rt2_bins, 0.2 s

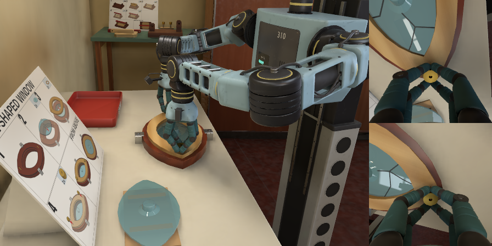R 356 -249 57, 0 0 -100, 19 -98 0, 0, tips 19 -7 130, 19 8 131, -19 7 130, -19 -7 130. L 406 32 57, 0 1 -100, -84 54 0, 0, tips 19 7 131, 19 -8 131, -19 -7 131, -19 7 131. Base. Camera 686 822 493, -31 -86 -40, -94 33 3

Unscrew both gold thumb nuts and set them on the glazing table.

0 127 128 128 128 128 213 255 128 128 128 128 128 128 128 128 128 128 128 128 128 128 128 127 129 213 255 128 128 128 128 128 128 128 128 128 128 128 128 128 128 128
